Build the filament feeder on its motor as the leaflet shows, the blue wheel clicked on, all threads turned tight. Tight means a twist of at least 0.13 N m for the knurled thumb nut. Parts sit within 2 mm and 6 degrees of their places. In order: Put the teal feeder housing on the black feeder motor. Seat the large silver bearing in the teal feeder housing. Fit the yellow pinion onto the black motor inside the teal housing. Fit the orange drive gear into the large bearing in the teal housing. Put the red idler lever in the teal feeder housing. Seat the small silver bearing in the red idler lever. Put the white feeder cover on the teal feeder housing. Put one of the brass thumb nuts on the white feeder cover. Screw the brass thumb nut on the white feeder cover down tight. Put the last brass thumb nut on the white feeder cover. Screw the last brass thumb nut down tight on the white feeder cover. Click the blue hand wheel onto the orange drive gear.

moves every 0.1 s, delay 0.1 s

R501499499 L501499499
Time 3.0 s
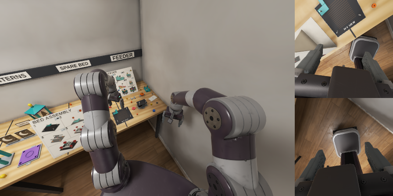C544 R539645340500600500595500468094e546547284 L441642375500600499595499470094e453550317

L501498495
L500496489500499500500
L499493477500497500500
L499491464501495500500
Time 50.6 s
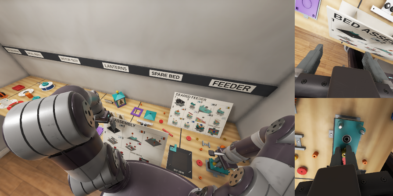C544 R606680289501600500498500400012e587556274 L438631326500600501600500491094e461536274

hold
R499500499500500500510
R499500499500500500507
hold
hold
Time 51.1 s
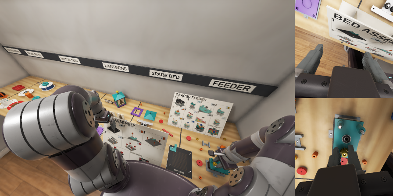C544 R605680289501600500498500400019e587557274 L438631326500600500600500491094e461536274

R500496500
R500489500
R500480499
R500472499
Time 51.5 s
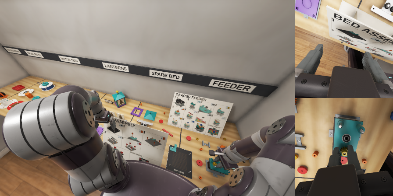C544 R605677289500600500498500400019e584553272 L438631326500600500600500491094e461536273

R503472502500501500500
R508479506500503500500
R519488514500505500500
R533496525500508500500
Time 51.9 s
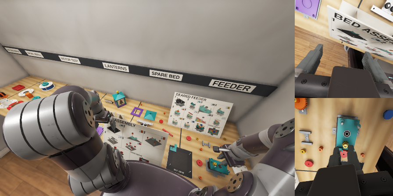C544 R608667291501600500495500400019e582549269 L438631326500600501600500491094e462536274

R542506532500511500500
R544515534500512500500
R543519534500511500500
R540521532501509500500
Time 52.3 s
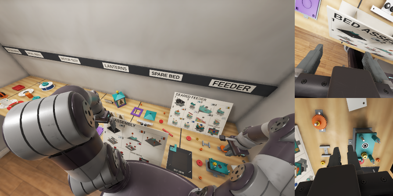C544 R626671305500600499479499402019e594560279 L438631326500600501600500491094e461536273

R531518525501507499500
R520512516501505499500
R511506509501503499500
R504502503
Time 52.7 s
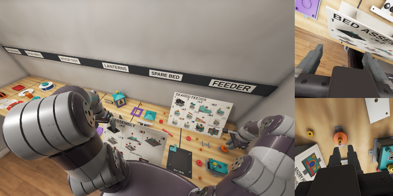C544 R638678314499600499469499405019e601570284 L438631326500600500600500491094e461536273

hold
hold
hold
hold
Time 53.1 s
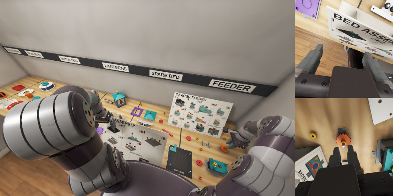C544 R639678315500600500469500405019e601570284 L438631326500600500600500491094e461536273

R499506500500500500508
R499514500
R500522500500500499500
R500526500
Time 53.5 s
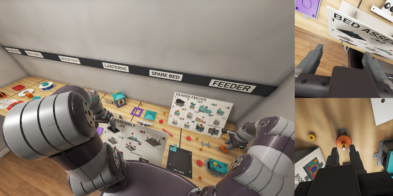C544 R639684315500600500469500405027e603575286 L438631326500600500600500491094e461536273

R500520500
R499512500
R499506499
hold
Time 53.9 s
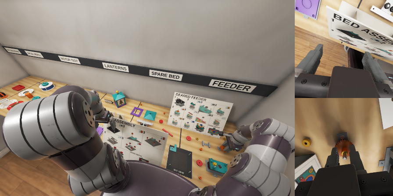C544 R639691315500600500469500405027e604579287 L438631326500600500600500491094e461536273

hold
hold
R499499499
hold
R499498499
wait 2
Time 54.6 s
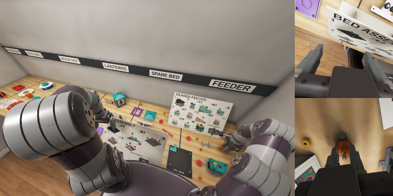C544 R639691315500600500469500405027e604579287 L438631326500600500600500491094e461536273

hold
R499499499500500500473
hold
hold
hold
